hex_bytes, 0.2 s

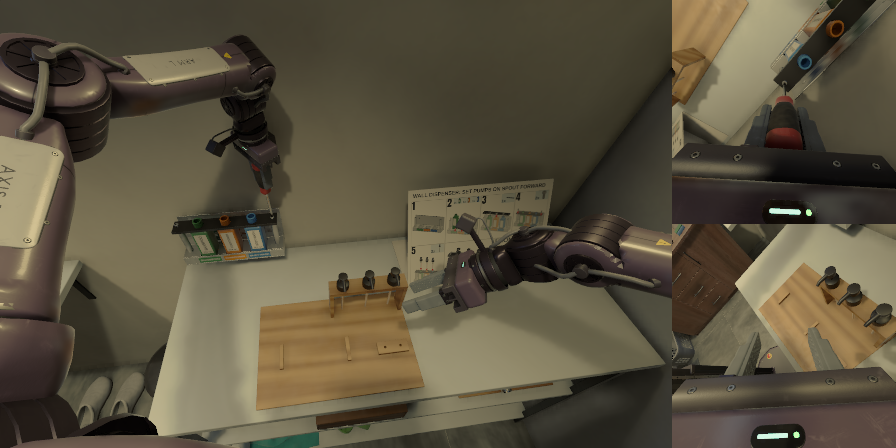R 143 502 285, -74 67 5, 40 38 83, 56. L -176 468 578, -1 100 8, -70 -7 72, 29. Base. Head 16 47. Camera 810, 0 73 68, 100 0 0

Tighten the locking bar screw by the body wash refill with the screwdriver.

7FC8037FC8008008007E58008098028057FCD75FFF800800800800800
